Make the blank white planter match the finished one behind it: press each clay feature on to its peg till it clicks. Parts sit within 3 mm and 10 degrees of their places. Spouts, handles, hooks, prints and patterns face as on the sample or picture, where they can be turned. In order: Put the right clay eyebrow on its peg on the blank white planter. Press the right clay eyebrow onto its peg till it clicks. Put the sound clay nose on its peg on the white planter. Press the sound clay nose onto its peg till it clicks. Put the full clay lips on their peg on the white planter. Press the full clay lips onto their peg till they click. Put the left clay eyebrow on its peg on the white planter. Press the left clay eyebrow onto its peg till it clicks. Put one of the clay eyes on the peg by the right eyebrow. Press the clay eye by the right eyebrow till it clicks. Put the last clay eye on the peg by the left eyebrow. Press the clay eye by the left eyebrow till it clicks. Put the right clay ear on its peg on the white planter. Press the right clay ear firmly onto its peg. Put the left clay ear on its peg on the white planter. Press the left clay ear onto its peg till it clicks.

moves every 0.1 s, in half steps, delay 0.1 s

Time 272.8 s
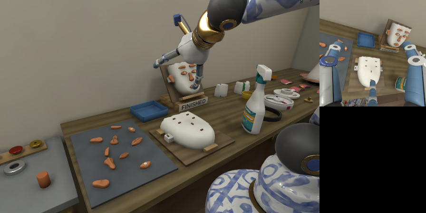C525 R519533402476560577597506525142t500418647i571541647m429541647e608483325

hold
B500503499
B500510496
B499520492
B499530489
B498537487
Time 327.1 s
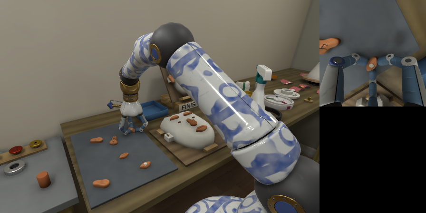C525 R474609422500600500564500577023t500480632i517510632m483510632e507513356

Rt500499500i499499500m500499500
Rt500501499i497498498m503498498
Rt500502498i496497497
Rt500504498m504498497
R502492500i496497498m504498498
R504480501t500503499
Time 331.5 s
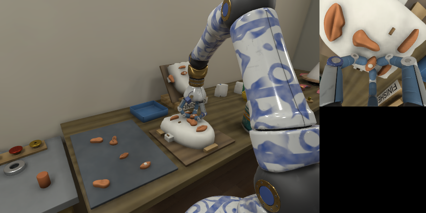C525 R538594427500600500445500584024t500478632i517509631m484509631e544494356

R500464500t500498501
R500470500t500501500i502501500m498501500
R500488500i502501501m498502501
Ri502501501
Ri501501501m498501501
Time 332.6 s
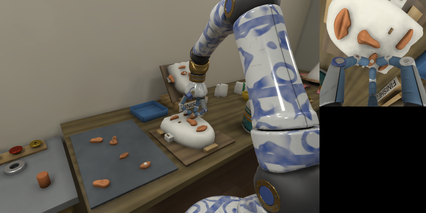C525 R539590427500600500445500584018t500483633i515509633m485508632e545492354

Rt500504500i496497500m504498500
R500502500t500504500i496497500m504498500
R500504500t500505500i495498500m504498500
R500510500t500505500i495498500m504498500
R500518500t500505500i495498500m504497500
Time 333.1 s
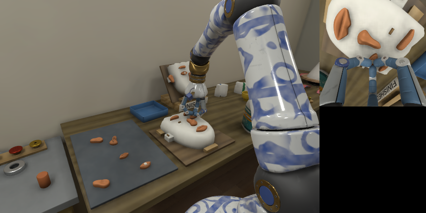C525 R539591426500600500445500584005t500489633i509505633m491505633e545493354

R500530500t500505500i496498500m504498500
R500540500m504497500
R500542502t500504497i494496496m506496496
Rt500509494i487492490m513492490
Rt500512491i483490486m516490486
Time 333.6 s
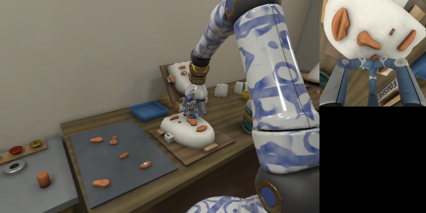C525 R539592426499600501445499584000t500493631i506504630m493504631e545493354

R500536500t500512493i483491488m516491488
hold
R500518502t500507496i488493492m512494492
R500494502t500495501i500500499m499501499
R498478502500492500500t500485504i513508503m487508503
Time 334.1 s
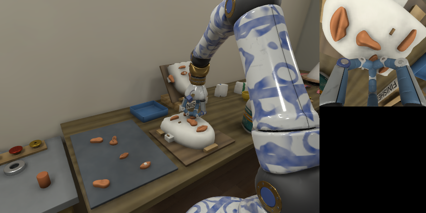C525 R539592426499600501445499584000t500493629i506503629m494503629e545493354

R497468497504480499500t500483504i516510503m484510503
R483466484506460499500t500486503
R463468471508438500500
R450478460509424498500t500497500
R445490453509420498500t500499499
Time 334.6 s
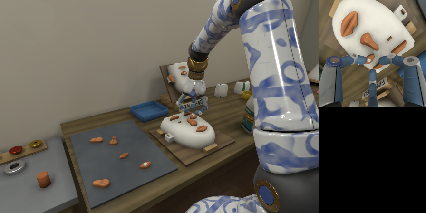C525 R535585424499600504424496565033t500475634i521512632m479512632e546489348

R444502450507416497500t500500499
R446508451505418497500
R446512451501418494500
R446514449497416493500
R448516447494416492500
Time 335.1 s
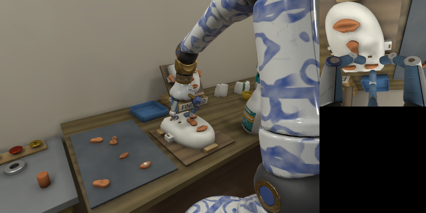C525 R521586411497600509400498496035t500474633i522513632m478513633e546484339

R450518448491418494500
R453520446491418494500
R455520445493416494500
R457520443497416497500
R458520441498416500500
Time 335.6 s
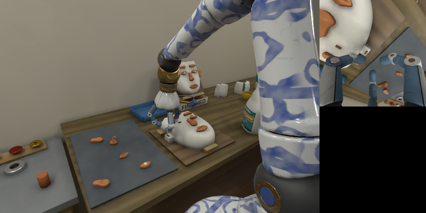C525 R508590397500600501431501428035t500474633i522513632m478513633e544484339

R460522440500418500500
R463524438500416500500
R465524437500418500500
R469524438500418502500
R472526440500418502500e489500493
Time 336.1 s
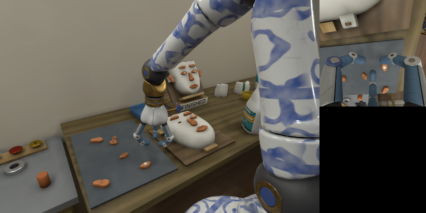C525 R498596381501600501500501400035t500474633i522513632m478513633e543484336

R477526446500422500500
R483522457500438500500
R490514471498458500500
R495508485498478500500
hold
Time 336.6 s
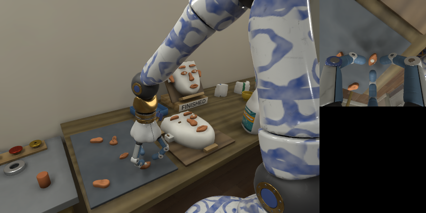C525 R492602369500600500557500418035t500474633i522513632m478513633e541484336

hold
hold
R502512498500500502500
R503526497
R503530497500498500500
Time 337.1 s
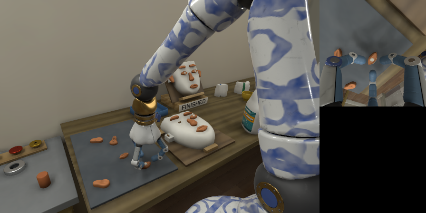C525 R492604368500600500560500420035t500474633i522513632m478513633e540484337

R500528498
R500518498
hold
R500502500
Ri500500501
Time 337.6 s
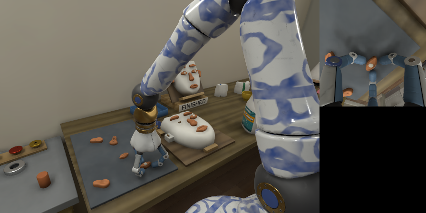C525 R492609368500600500561500421035t500475632i522513632m478513632e538486340

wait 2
Rt500504501i497498501m503498501
Rt500505500m504498500
Ri496498500m504498500
Rt500503500i496498500m504498500
Rt500503500i496498500m504498500
Rm504498500
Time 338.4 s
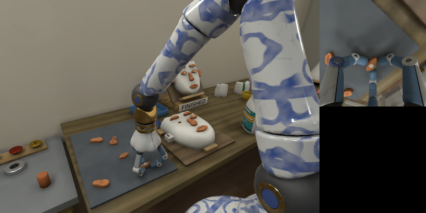C525 R492609368500600500561500421025t500480632i517510632m483510632e538486340

Rt500498500i501500500m501499500
Rt500500499i498498499m502499499
Rt500502498i496497497m504498497
Ri496498498m503498498
R502498502t500503499
R502492502i497498499
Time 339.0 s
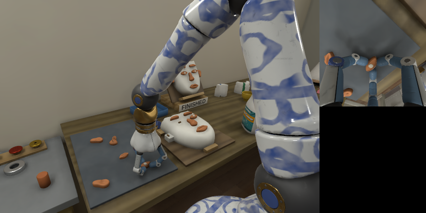C525 R492609368500600500561500421021t500480631i516509631m485510631e538486340

R503486507500504500500m502497499
R505480515500516500500
R508476526500532500500
R512474536500554500500
R515474540500570500500
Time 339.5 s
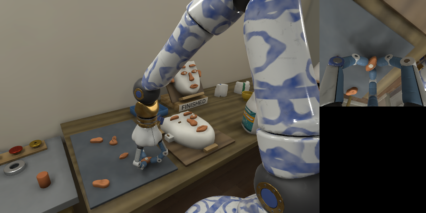C525 R493605371500600500551500414021t500480632i515510632m485509632e540485338

R517476543500578500500
R518476545500582500500
R522478546498584500500
R522480546500582500500
R524482547500584498500i498496498
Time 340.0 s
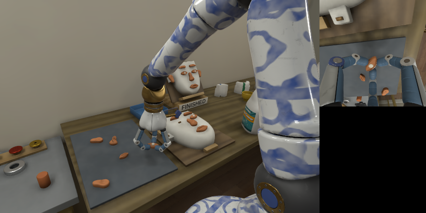C525 R498599382499600500484500401021t500480632i515510632m485509632e541484337

R525482545500584498500
R525482543500582500500
R527482543500582500500
R529484543502584502500
R529484543502584502500
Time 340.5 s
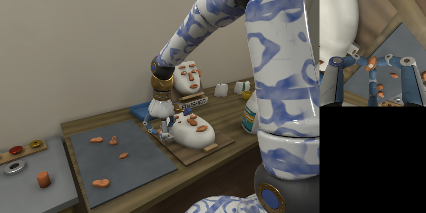C525 R505594394500600500420500440021t500480632i515509632m485509632e541485338

R532484542503584503500
R532484540503584503500
R532486540503582503500
R533486542502584502500
R534488540500582502500
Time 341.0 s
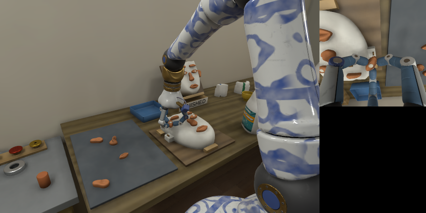C525 R513590405498600504401498513021t500480632i515509632m485509632e542485339

R534492539496582501500
R530494538494578501500
R527498533494570499500
R519502523496552499500
R512502511498530500500
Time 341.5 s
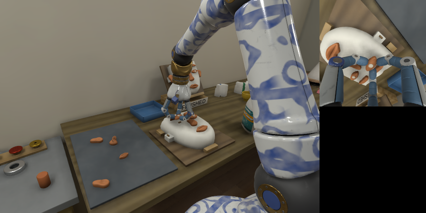C525 R521588414499600501434499575021t500480632i515509632m485509632e540488344

R505502505500514500500
hold
R500500500
hold
R500504500500498500500
R500514500i498497498m501496498
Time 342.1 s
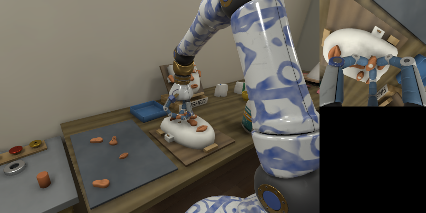C525 R523589416500600500445500584021t500480632i515509632m485509632e539489346

R500522500500498500500
R500520500
R500516500
R500514498
R500512498
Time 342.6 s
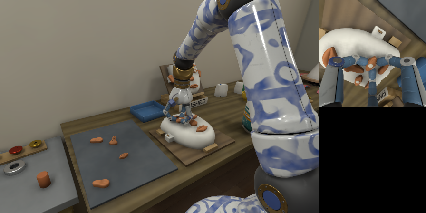C525 R523593416500600500444500583021t500480632i515509632m484508632e539490348

R500506500
hold
hold
Rt500502499i499498499m501499499
Rt500501500i500499500m501500500
Rt500499500i501500500m499500500
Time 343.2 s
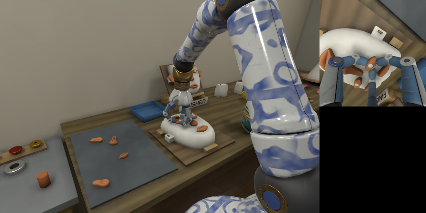C525 R523594416500600500444500583021t500479632i515509631m484508631e539490348

Rt500498500i502501500m498501500
Rt500498500
Ri502501500m498501500
R500492500t500499500
R500474500t500498500
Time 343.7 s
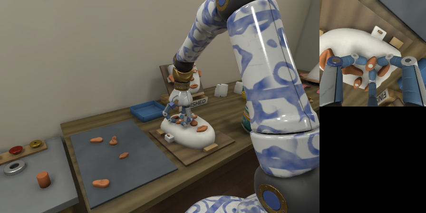C525 R523594416500600500444500583025t500478632i517510631m482509632e538490348

R500466500t500499500i501501500m499501500
R500476500t500500501i501501501m499501501
Ri501501501
R500500500t500501500i501501501m499501501
hold
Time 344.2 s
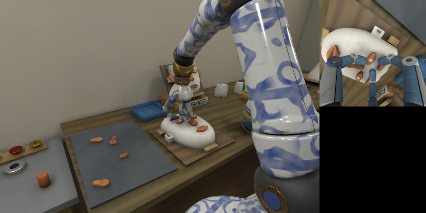C525 R523589416500600500444499583028t500477633i519511632m481510632e539489346

R500502498t500505500i496498500m504498500
R503504497t500505500
R505506497t500505500i496497500m504498500
Rt500504500i496497500m504498500
R502502500t500504500i496497500m504498500
Rt500504500i496498500m504498500
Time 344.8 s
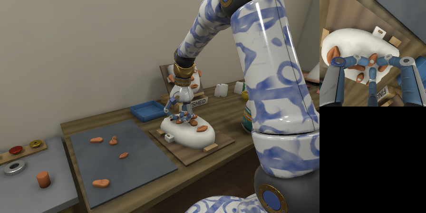C525 R523590415500600500444500583018t500483633i515508633m485509633e539489346

R500502500t500504500i496498500m504498500
Rt500504500i496498500m504498500
R500504500t500504500i496498500m504497500
R500512498t500505500i496498500m504497500
R500522498t500505500i496498500m504497500
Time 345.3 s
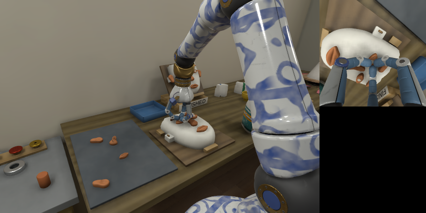C525 R523591415500600500444500583005t500489633i509505633m491505633e539489346

R500534498t500505500i500500501m504498500
R500540500
Rt500502499i495497498m505498498
R498538502t500507496i489493493m511494493
Rt500511493i484490488m516491488
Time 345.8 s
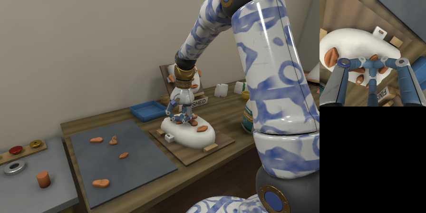C525 R524592415499600502444498583000t500493630i507505630m494504630e539489347

hold
R500528500t500510495i485491490m515492490
R500506500t500505498i491495495m509495495
R493478494t500496502i501500501m499501501
R475446474t500491503i507504503m493504503
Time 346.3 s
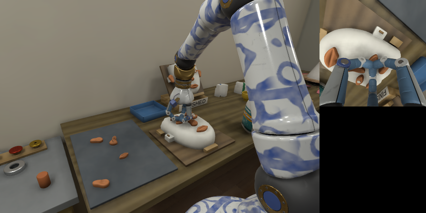C525 R523592415499600501444499583000t500493630i506504630m494503630e539489347

R466428460
R476452472
R492486492m497502501
hold
R500500500
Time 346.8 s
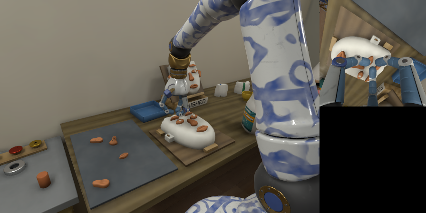C525 R518582410500600500444499583014t500485633i513507632m487507633e540485339

Rt500499501i501501501m499501501
R500500500t500489508i510506509m491506508
Rt500469515i529517517m471517516
Rt500449515i543525515m457524515
Rt500451506i548527505m452527505
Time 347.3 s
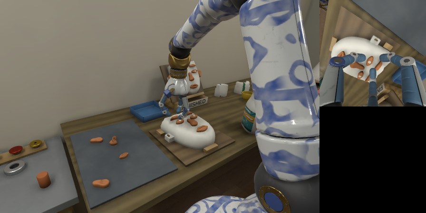C525 R518581410500600500444500583053t500465645i530517646m470518645e540485339

Rt500464499i533519498
Rt500481496
Rm494504498
Rt500497499
Rt500504500i500500499m502499499
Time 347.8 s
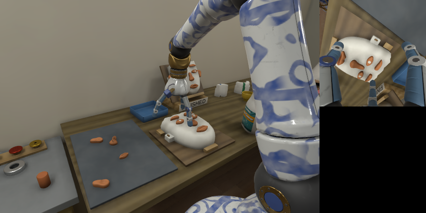C525 R518581410500600500444500583142t500418646i570540647m430541647e540485339

Rt500516505i489493504m513493504
Rt500521506i485492505m514492505
Rt500521505i485492504m514492504
Rt500522503i485492503m512493502
Rt500522502i485491502
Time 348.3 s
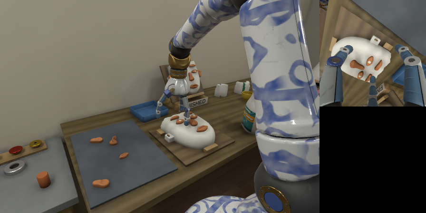C525 R518582410500600500444500583109t500441652i556533651m444532651e540485339

Rt500522500i485491501m507496500
Rt500521498i488493500m505497499
Rt500516497i491495499m505497499
Rt500513496i493496499m505497499
Rt500511495i494496498m505497498
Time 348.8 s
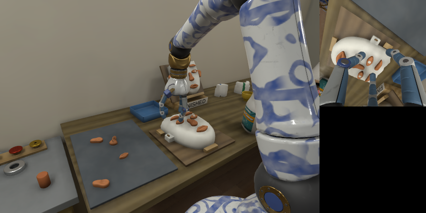C525 R518582410500600500444500583066t500473651i538522652m454526650e540485339

Rt500508496i495497498m505497499
Ri496497498m505497498
R498500500i496497498m505497498
R493502496500502500500i496498498
R482504490502504500500i496498498m503498499
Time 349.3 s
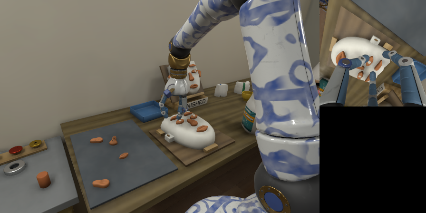C525 R518582410500600500444500583048t500482647i530517649m462522648e540485339

R466508480503508503500i497498498
R452510469503510503500
R437512459503512503500
R429514451501514504500
R426516446501514504500
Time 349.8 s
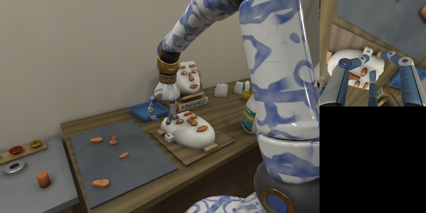C525 R506584403498600503451496587044t500482647i527515647m464521647e538485336

R429518443499514504500
R429516441499514504500
R430516437497514503500
R433516436497514503500
R437516433496514501500
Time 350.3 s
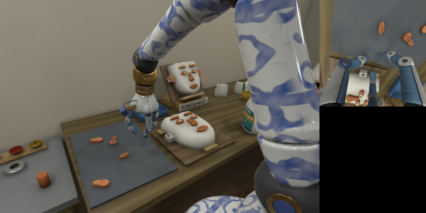C525 R487589387496600503464496593043t500482647i527515647m464521647e533484331

R439516433496512501500
R440516429494512501500
R445516428494514499500
R447516425494514499500
R450518423496512499500
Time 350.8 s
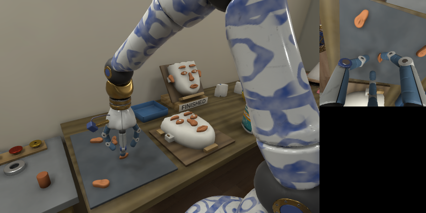C525 R472593369497600500475500597043t500482647i527515647m464521647e527485328

R454518424496512499500
R461518428496514499500
R466518433496512499500
R476514452498508500500
R486508470498506500500
